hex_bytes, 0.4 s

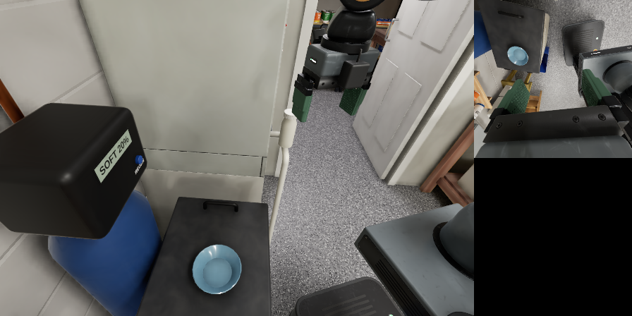R 166 193 378, 0 100 1, 96 0 28, 92. Camera 592, 2 64 77, 100 -2 0

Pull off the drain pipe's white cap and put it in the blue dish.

B3E9F38CC89F9535BF416
